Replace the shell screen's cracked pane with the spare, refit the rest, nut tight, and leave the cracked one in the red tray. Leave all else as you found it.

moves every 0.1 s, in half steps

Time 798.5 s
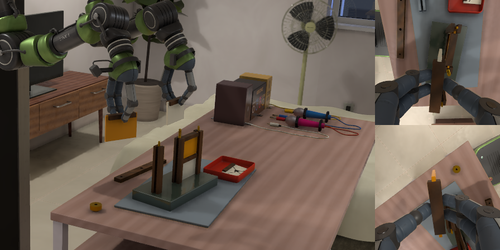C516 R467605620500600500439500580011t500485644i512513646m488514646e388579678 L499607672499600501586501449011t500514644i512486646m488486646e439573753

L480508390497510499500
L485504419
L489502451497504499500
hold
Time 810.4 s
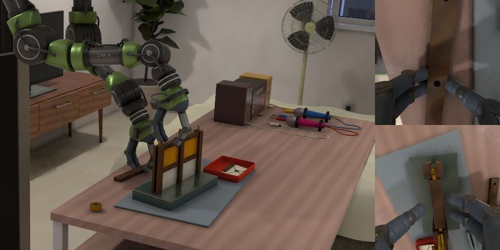C516 R497629657498600502417497555030t500476645i512522646m488523646e399576686 L475671710500600500583500445021t500519644i512481646m488481646e416586787

R459416479500510500500
R424438462500516500500t500498500i500503500m500503500 L498488501
R396470448500524500500 L498470501
R377498438498528501500t500497500i500503500m500503500 L499438498
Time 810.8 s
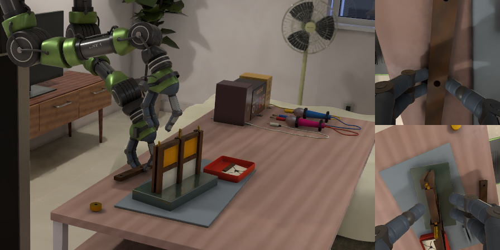C516 R488618652499600502421498561034t500474645i512525646m488525646e393579686 L475670710500600500583500445021t500519644i512481646m488481646e416586788

R369514433498530501500 L502402492
R368526431498530501500t500497500i500503500m500503500 L509374479
R372542434498528501500 L519360460
R383564441499526503500t500498500i500502500m500503500 L531362437
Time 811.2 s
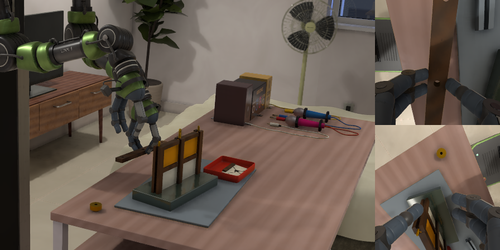C516 R467622641499600502433498574040t500471645i512528646m488528646e378583687 L477652707500600500583500445021t500519644i512481646m488481646e415586789

R400588448498522501500 L544374414
R421612461498518501500m500501500 L555386397501500502500
R443630472498514501500 L561398387501498502500
R466634484 L561406384
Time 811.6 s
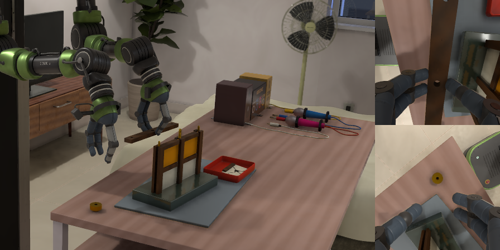C516 R453638633499600502441498581042t500470645i512529646m488529646e369585690 L485633692500600500584500445021t500519644i512481646m488481646e424583774

R483628494 L557414388501498502500
R493606499 L549428407
R495578503 L537446431
R497548504 L523466460
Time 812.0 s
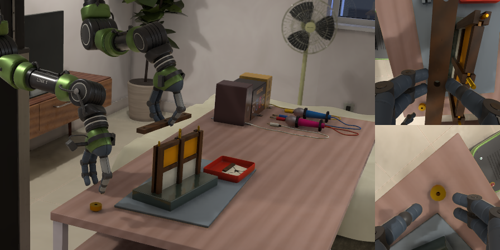C516 R451657632498600502443497582042t500470645i512529646m488529646e369585690 L494621675499600501584502446021t500519644i512481646m488481646e434576757

L510482481
hold
hold
hold
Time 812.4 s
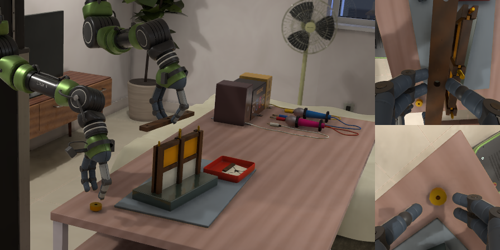C516 R451660632498600501443498582042t500470645i512529646m488529646e369585690 L495619672499600501584502446021t500519644i512481646m488481646e436575755

L499498503
hold
R501498502 L500498504
hold
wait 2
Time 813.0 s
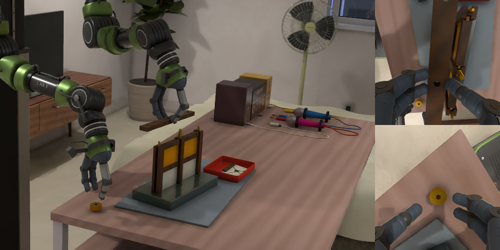C516 R451660632498600501443498582042t500470645i512529646m488529646e369585690 L495619672499600501584501446021t500519644i512481646m488481646e436575755

hold
R499500503 L509498495
L521498488
L537498480503500501500
R499498503 L545498473
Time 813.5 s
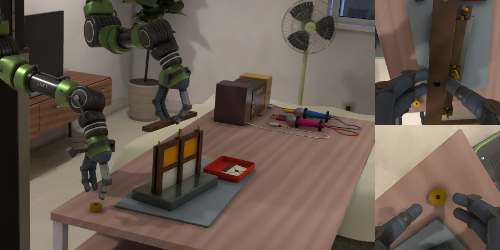C516 R451660632498600501443498582042t500470645i512529646m488529646e369585690 L498619671499600501584502446021t500519644i512481646m488481646e438573753

L539506476
L527512483
L514516492500500500500
L504516500
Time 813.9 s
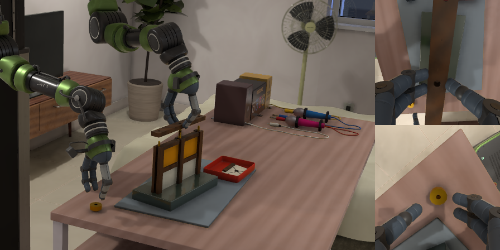C516 R451661632498600502443498582042t500470645i512529646m488529646e369585690 L503621667498600502584503446021t500519644i512481646m488481646e442569748

R497506504 L501516502
R499518503 L500518504
R499534503 L499518503
R499544503 L499518503
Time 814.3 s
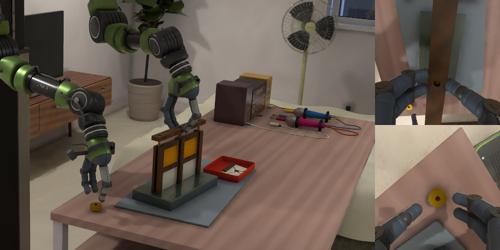C516 R451662633499600502443498582042t500470645i512529646m488529646e370585689 L504624667498600502584503446021t500519644i512481646m488481646e442569748

R499544503 L499520503
R499536503t500503500i500496500m500496500 L497522504t500490497i500510497m500510497
R499524503t500511500i500489500m500489500 L497518504t500497499i500504499m500503499
Rt500508500i500492500m500492500 L497510504t500501500i500499500m500499500
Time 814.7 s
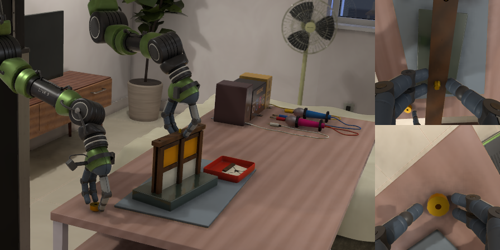C516 R451670633498600502443498582035t500473645i512525646m488526646e371585688 L504628667498600502584503446021t500519645i512481646m488481646e442569748

R499506503t500504499i500497499m500497499 L499504503t500502500i500498500m500498500
Rt500499500i500498500m500498500 Lt500503500i500496500m500496500
Rt500503500m500498500 L499500503t500504500i500496500m500496500
Rt500507498i500495499m500495499 Lt500507500i500494500m500494500
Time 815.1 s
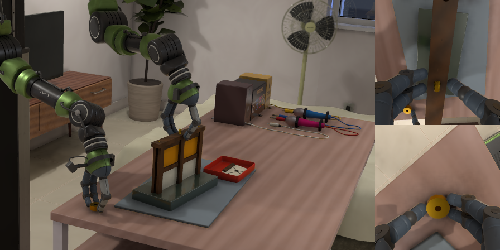C516 R451671633498600502443498582026t500477645i512521646m488521646e372585688 L504629667498600502584503446028t500523645i512477647m488477646e442569748

Ri500495499 Li500495500m500495500
Rt500506498i500494498m500495499
Rt500508498i500492498m500494499 L499494503
Rt500509497i500491497m500492498 L499486503t500501501
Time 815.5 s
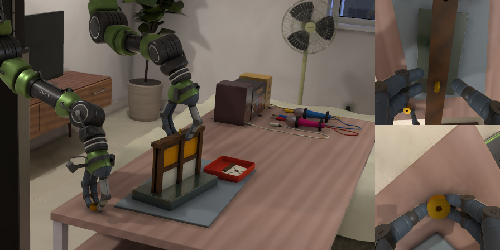C516 R451671633498600502443498582023t500480644i512520646m488519646e372585688 L504629667498600502584503446039t500528645i512473647m488473646e442569748

R498488501 L499470503
R498470501t500510497i500491497 L499450503
R499440503 L499432514500498500500
R500404504 L500422541500494500500
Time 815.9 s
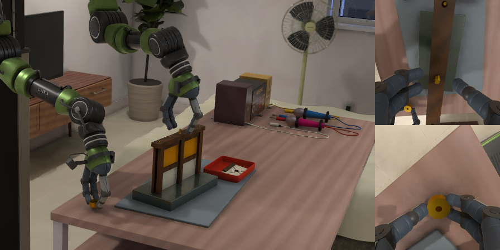C516 R451667632498600501443498582022t500480644i512520646m488519646e371585689 L504622667498600502584503446040t500529646i512472647m488472646e442569748

R505372509500498500500i500490497m500492497 L501430577500488500500
R512352514500494500500t500512496i500489497m500491497 L502450611499482498500
R523344526500490500500t500513495i500488496m500490496 L501474634499478498500
R536346537500486500500t500514495m500489496 L503488647499476498500
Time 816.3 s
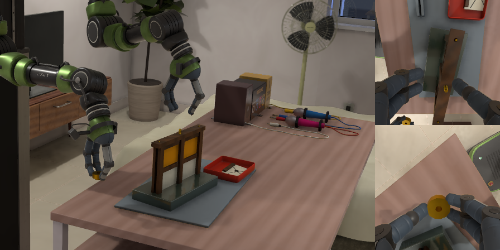C516 R453646634499600501441498580022t500480644i512520646m488519646e368585691 L504613682499600501588502453040t500529646i512472647m488472646e439575757

R554356552500480500500i500488496 L505494650500476500500
R572372568501474502500m500490497 L505494650500476500500
R588396581501468502500 L504494648500476500500
R600420594501464502500 L504494648502474499500
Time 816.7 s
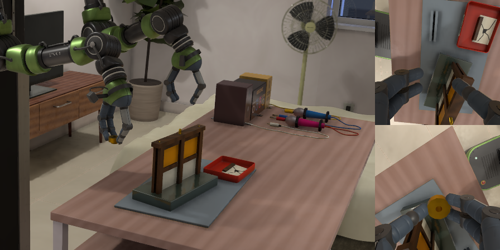C516 R463624643498600501431498572021t500481644i512520646m488519646e374584690 L505612706499600500594501466040t500529646i512472647m488472646e432581772

R609446602502460499500 L504494648502474499500
R615468608502458499500 L503494649502474499500
R615486608502458499500 L501494643499476498500
R609498602500460500500 L502494632499480498500
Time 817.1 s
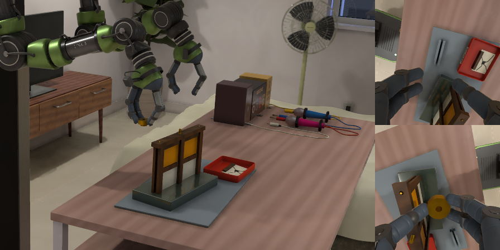C516 R481617660498600501416498555021t500481644i512520646m488519646e386582689 L506611730499600500598500479040t500529646i512472647m488472646e425585783

R591506587502466499500 L503496608499482498500
R568506565502474499500 L501496580502488499500
R541504541502484499500 L499496548502492499500
R521502521 L497496524
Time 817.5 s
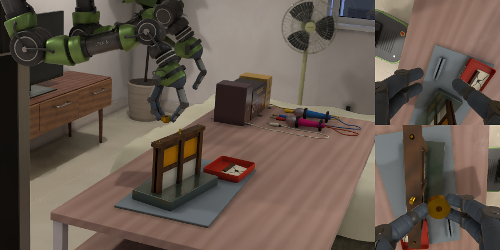C516 R494618672497600501408497540021t500481644i512520646m488519646e396578691 L507611745500600499599500487040t500529646i512472647m488472646e419586788

hold
hold
hold
hold
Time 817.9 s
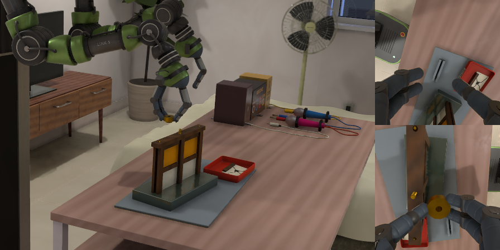C516 R496619673497600501408497539021t500481644i512520646m488519646e396578691 L507611746500600500599500488040t500529646i512472647m488472646e419586789

hold
R496498500 L497500499
R495498498
hold
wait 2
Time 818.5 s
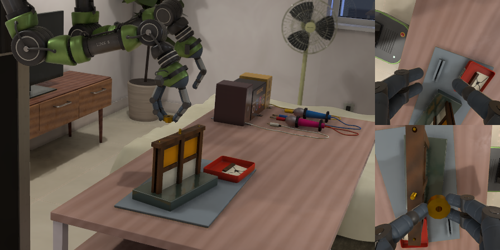C516 R495619673498600501408497539021t500481644i512520646m488519646e396578691 L507611746500600500599500488040t500529646i512472647m488472646e419586789

hold
R508498493
R520500487
R537500475
R544502469
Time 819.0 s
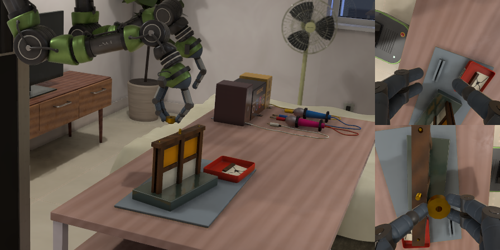C516 R498619671497600501408497539021t500481644i512520646m488519646e399577690 L507611746500600500599500488040t500529646i512472647m488472646e419586789

R539506472499500498500
R528512480
R513516491
R505514497 L496498500
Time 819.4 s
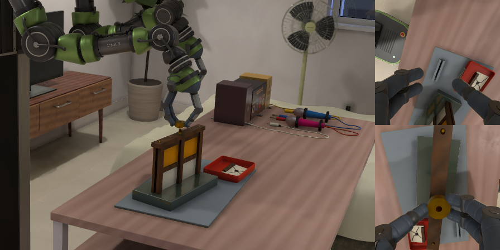C516 R504621667498600501408498539021t500481644i512520646m488519646e404574688 L507611746500600500599500488040t500529646i512472647m488472646e419586789

R498514501
R498510501
R496510502
R497508499
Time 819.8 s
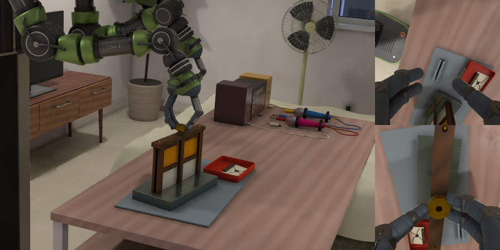C516 R504623667498600501408498539021t500481644i512520646m488519646e404574688 L507611746500600500599500488040t500529646i512472647m488472646e419586789

R497506499
hold
hold
R497500499500526500500
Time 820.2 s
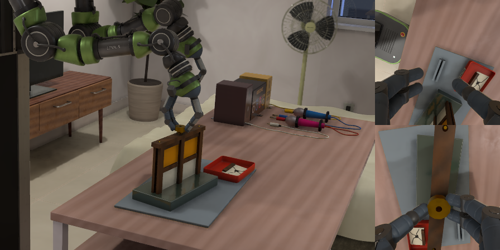C516 R504624667498600501408498539021t500481644i512520646m488518646e404574688 L507611746500600500599500488040t500529646i512472647m488472646e419586789

R497500499500556500500
R496500500500592500500
R496500500500616500500
R496500500499630498500
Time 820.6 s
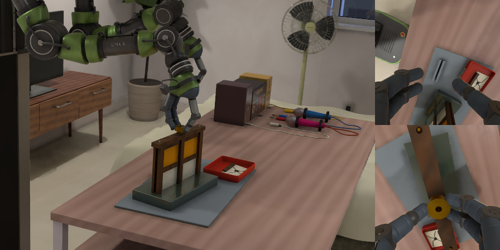C516 R504624667498600502431497572021t500481644i512519646m488518646e407572690 L507611746500600500599500488040t500529646i512472647m488472646e419586789

R496500500497636499500
R496500500497638499500
R496500500498640501500
R494500501498640501500
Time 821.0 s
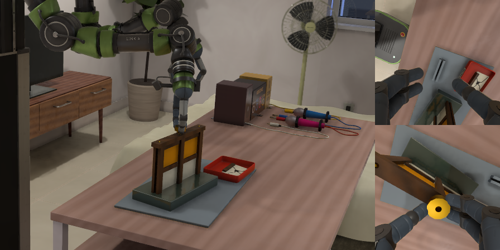C516 R504624667501600503499497600021t500480644i512519646m488518646e417566691 L507611746500600500599500488040t500529646i512472647m488472646e419586789

R495500503499640503500
R495500503499638503500
R496500502501638502500
R496500502501638502500
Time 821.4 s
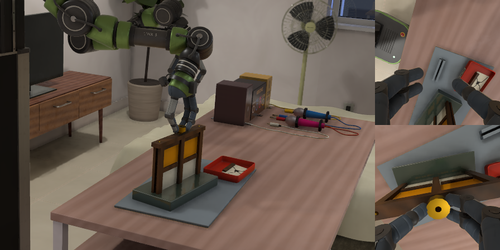C516 R503624667502600501569497572021t500480644i512519646m488518646e430553688 L507611746500600500599500488040t500529646i512472647m488472646e419586789

R497498504501638502500
R496498502501638502500
R497498504501638502500
R497498504503640501500e521452454
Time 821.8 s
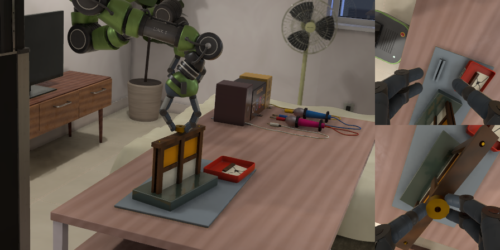C516 R503624667502600499600498504021t500479645i512518645m488517646e440538682 L506611746500600500599500488040t500529646i512472647m488472646e419586789

R497498504502640499500
R497498504504640498500
R497498504504638498500
R499498503504638498500
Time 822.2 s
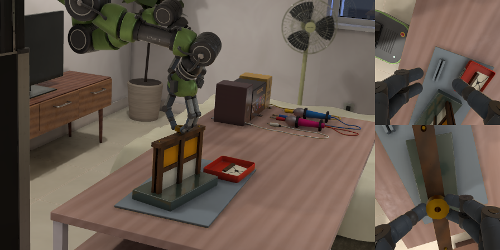C516 R503624667501600497574497433021t500479645i512518645m488517646e434545677 L507611746500600500599500488040t500529646i512472647m488472646e419586789

R499498503504638498500
R499498503502638499500
R499498503503640496500
R501498502501640497500
